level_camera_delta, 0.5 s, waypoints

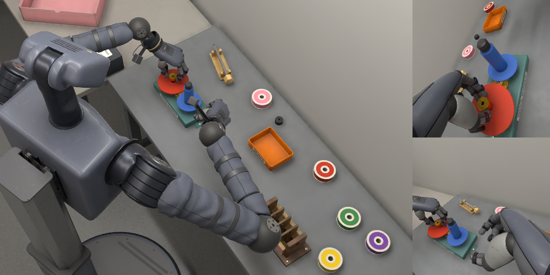R -11 1537 1085, -47 74 47, 70 0 71, 21, tips 15 22 124, 15 72 125, 6 44 74, -10 40 66, -21 39 60. L -117 1644 1310, -1 100 1, -98 -1 20, 25, tips 15 -27 125, 24 -67 125, 6 -66 126, -10 -40 66, -21 -39 59. Base. Camera 1732, 0 84 54, 100 0 0

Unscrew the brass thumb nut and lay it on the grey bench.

R500500501500500500499t500500500i500500500m500500500r500500500l500500499 L501500499499534499481t501484495i499508498m500509497r500500498l501500498 B500500500
